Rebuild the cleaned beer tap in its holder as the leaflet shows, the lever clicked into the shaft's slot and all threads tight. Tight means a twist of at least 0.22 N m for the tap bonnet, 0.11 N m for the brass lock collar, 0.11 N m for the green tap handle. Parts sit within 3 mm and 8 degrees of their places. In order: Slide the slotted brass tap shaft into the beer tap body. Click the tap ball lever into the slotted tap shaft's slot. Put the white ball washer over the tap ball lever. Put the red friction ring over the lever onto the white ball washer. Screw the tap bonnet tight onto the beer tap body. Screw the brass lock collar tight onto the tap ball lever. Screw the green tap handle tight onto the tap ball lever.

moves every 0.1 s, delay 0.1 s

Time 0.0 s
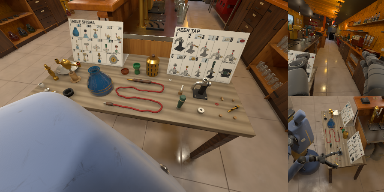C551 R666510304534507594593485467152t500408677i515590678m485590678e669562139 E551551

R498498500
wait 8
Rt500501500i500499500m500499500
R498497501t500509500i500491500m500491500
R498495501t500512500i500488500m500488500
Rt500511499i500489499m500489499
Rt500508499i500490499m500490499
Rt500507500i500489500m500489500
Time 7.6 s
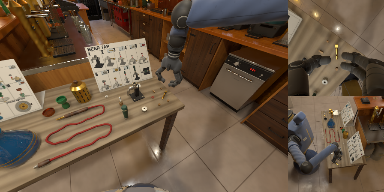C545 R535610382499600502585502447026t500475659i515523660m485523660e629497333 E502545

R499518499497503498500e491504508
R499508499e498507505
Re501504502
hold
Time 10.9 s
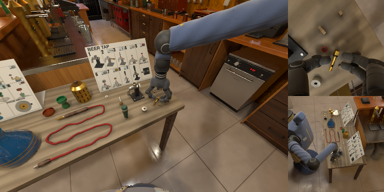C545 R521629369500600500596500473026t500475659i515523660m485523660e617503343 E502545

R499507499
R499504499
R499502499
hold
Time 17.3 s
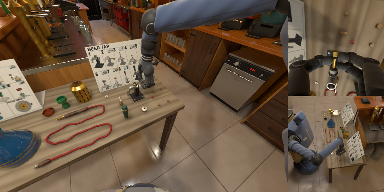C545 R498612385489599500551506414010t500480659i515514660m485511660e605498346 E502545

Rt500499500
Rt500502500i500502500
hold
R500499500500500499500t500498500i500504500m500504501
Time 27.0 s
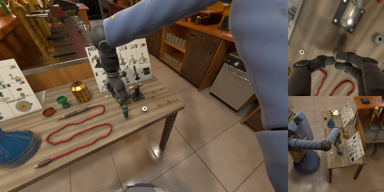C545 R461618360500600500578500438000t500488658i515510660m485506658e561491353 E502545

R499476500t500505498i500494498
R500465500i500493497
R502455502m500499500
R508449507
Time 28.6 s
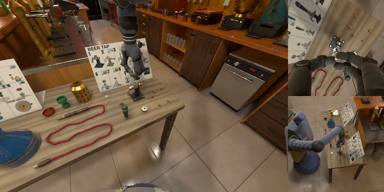C545 R483586377500600500578500437000t500488658i515510661m485504658e582473340 E502545

R500508497
R500511497501500501500
R499511497
R499511498501500500500
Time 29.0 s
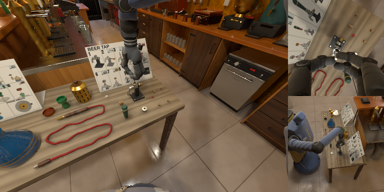C545 R483590377499600501578502438000t500488658i515510661m485504658e584476341 E502545

R499511498
R499509499
R499506499
R499505499i500492496m500499500
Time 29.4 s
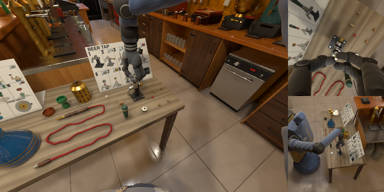C545 R483595377499600502578502438000t500488658i515510661m485504658e584478343 E502545

R499505499
R499505499
R499505499
R499505499
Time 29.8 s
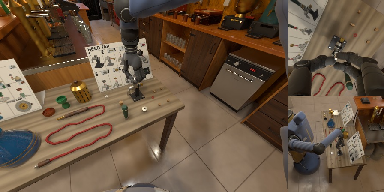C545 R483597377499600502578502438000t500488658i515510661m485504658e584480344 E502545

R499504499
hold
R499501499
hold
hold
R499499499
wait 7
Rt500504499i500494497
Rt500501500i500498499
Rt500499500i500501500m500501500
Rt500497500i500503500m500503500
Rt500496500i500504500m500504500
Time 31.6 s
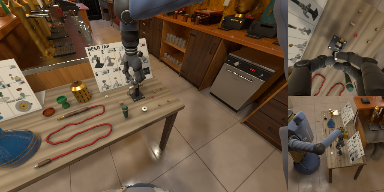C545 R483598377499600502578502438000t500488659i515511661m485504658e584481344 E502545

Rt500496500i500504500m500504500
Rt500499500i500502500m500506501
Rm500506502
R499497499t500497500i500503500m500509502
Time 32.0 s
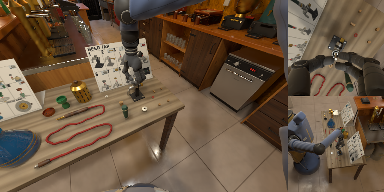C545 R483598377499600502578502438006t500484659i515515661m485510659e584481344 E502545

R499489499t500493500i500507500m500510501
R496482499
R483479498501500501500m500505500
R467481498503499502500
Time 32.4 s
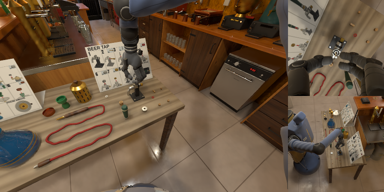C545 R482594377498600502578503438020t500478659i515520661m485520660e582478343 E502545

R451487499504499502500
R442493498504498503500i500500499e457498505
R438500498504497503500
R439505498503497502500
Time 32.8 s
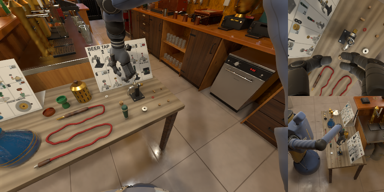C545 R462589377495600507579508440022t500477659i515521660m485521660e565476345 E502545

R443516499501497500500
R449529499499497499500
R460543499497497497500
R472549500495497497500e457531512
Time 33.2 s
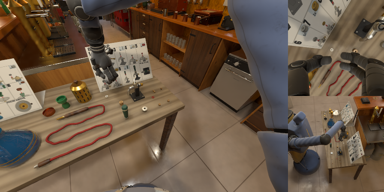C545 R440598377496600506582507443022t500477659i515521660m485521660e543484349 E502545

R483547500496498497500
R492540499497499498500
R497529498
R499519499
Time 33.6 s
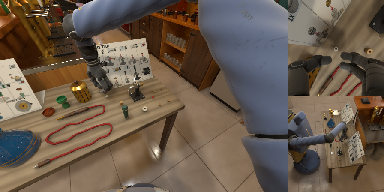C545 R433617377500600500583500445022t500477659i515521660m485521660e533494352 E502545

R501508499
R501502499
hold
hold
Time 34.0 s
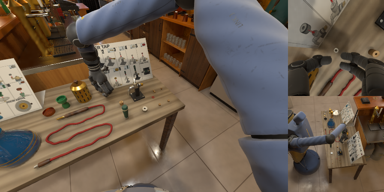C545 R433620377500600500583500445022t500477659i515521660m485521660e533496353 E502545

hold
hold
hold
R501500499
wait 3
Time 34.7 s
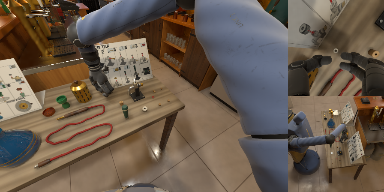C545 R434620377500600500583500445022t500477659i515521660m485521660e533496353 E502545

R500505500
R500512501
R500518502
R500519501
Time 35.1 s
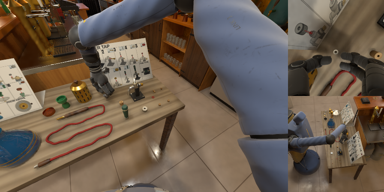C545 R434625377500600500583500445022t500477659i515521660m485521660e533499355 E502545

R499516500
R499512499
R500507499
R500504499
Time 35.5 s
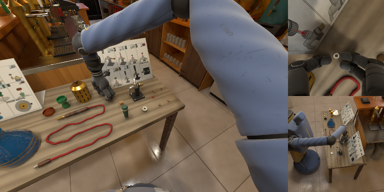C545 R434631377500600500583500445022t500477659i515521660m485521660e532503356 E502545

R500501499
R500500499
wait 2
Rm500501500
hold
R500499499t500505500i500495500m500495500
Rm500495500
hold
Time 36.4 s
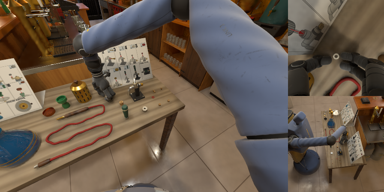C545 R434631377500600500583500445017t500480659i515519660m485519660e532503356 E502545

Rt500503500i500495500m500495500
Rt500503500i500495500m500495500
Rt500503500
Rt500498500i500501500m500495500
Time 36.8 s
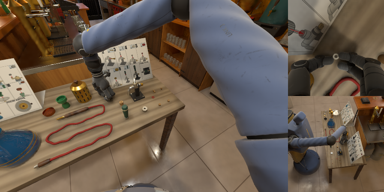C545 R434631378500600500583500445009t500483659i515515660m485513660e532503356 E502545

Rm500495500
Rm500495500
Rt500502500i500498500m500501500
Rt500504499i500497499m500501499
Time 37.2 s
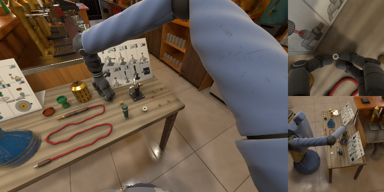C545 R434631377500600500583500445008t500481659i515516660m485508660e532503356 E502545

Rm500501499
Ri500497499
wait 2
R500495499
R500490499
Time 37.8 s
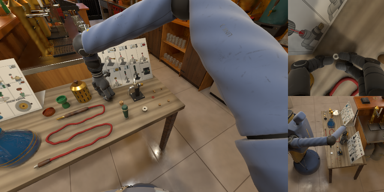C545 R434631377500600500583500445007t500483659i515515660m485509659e532503356 E502545

R499483499
R500475499501500501500
R501464499502500502500
R504454499504500503500
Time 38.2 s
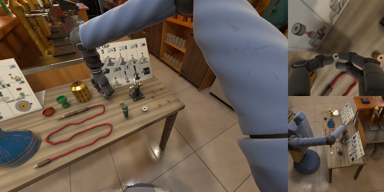C545 R434621377498600502583502445007t500483659i515515660m485509659e536497354 E502545

R509446499505501503500
R515442499504501503500e530464486
R525444499503501502500
R535451499501502501500
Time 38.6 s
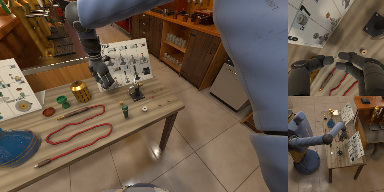C545 R440598377494599508583510444007t500483659i515515660m485509659e548482348 E502545

R547464500499502500500
R555477500497502498500
R559490500495501496500
R559497500494501495500e540496493
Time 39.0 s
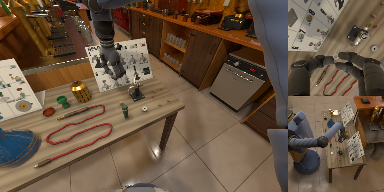C545 R462588377495600506581507442007t500483659i515515660m485509659e568476344 E502545

R553500500495501496500e535497493
R544499499496501496500
R532500499
R520500499
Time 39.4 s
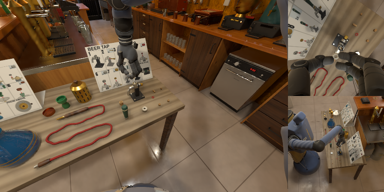C545 R481587377499600501581501441007t500483659i515515660m485509659e581475341 E502545

R509500499
R502499499
hold
hold
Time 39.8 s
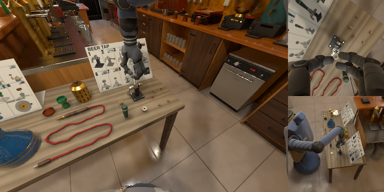C545 R483588377500600500581500441007t500483659i515515660m485509659e583475341 E502545

hold
R499506499499500500500
R498512498
R498514499
R499510499
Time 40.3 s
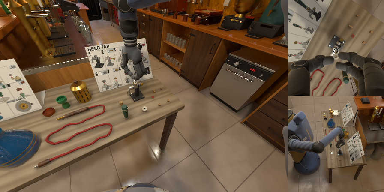C545 R483591377500600499581500441007t500483659i515515660m485509659e583477343 E502545

R499507499
R499507498
R499511498
R499514499
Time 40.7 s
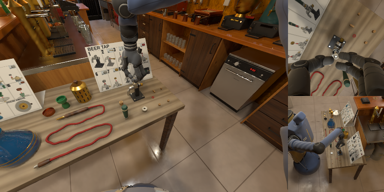C545 R483595377500600500581500441007t500483659i515515660m485509659e583480344 E502545

R499514499
R499511499i500497499
R499506499t500501500i500499500
Rt500499500i500501500m500501500
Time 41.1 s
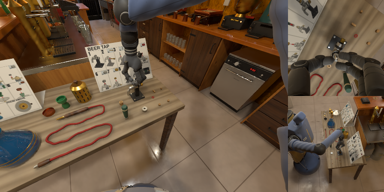C545 R483601377500600499581500441007t500483659i515515661m485509659e582483346 E502545

Rt500497500i500502500m500503500
Rt500496500i500504500m500504500
Rt500496500i500505500m500509501
hold
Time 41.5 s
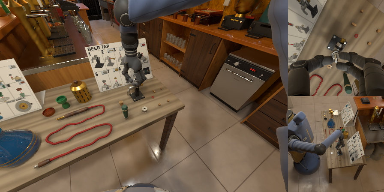C545 R483601377500600499581500441013t500480659i515518661m485512659e582483346 E502545

Rm500506501
Ri500500499
hold
Rm500501500
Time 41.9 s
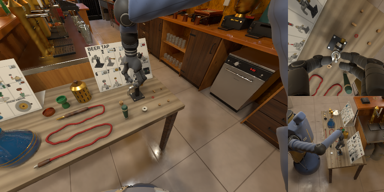C545 R483601377500600499581500441020t500478659i515520660m485520660e582483346 E502545

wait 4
R498499499
hold
hold
hold
R499490499t500499500i500502501m500501500e500494497
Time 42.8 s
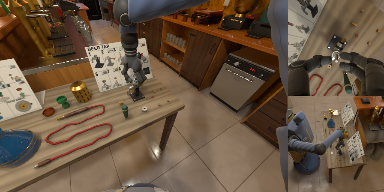C545 R483601377500600499581500441020t500478659i515520660m485520660e582483346 E502545

R501480499e502488493
R507470498500501500500i500501500m500501500e509485489
R517469499500502500500m500501500e518486486
R535477499500505500500e533490484
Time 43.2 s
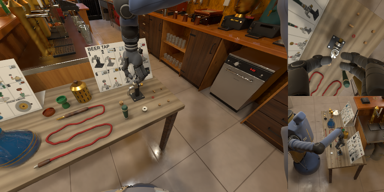C545 R487591376500600500580500440022t500477659i515521660m485521660e586477341 E502545

R550492499500509500500e540485478
R552513499500513500500e539496484
R543529498500515499500e534513496
R529545499500515499500e525529509
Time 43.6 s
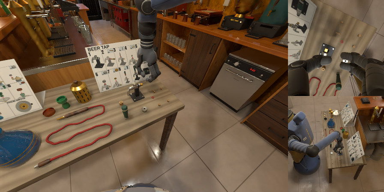C545 R506595376499600500569500428022t500477659i515521660m485521660e602476335 E502545

R518552499500514500500e515534515
R508549499500510500500e509537518
R504540498500507500500e508536517
R501528498
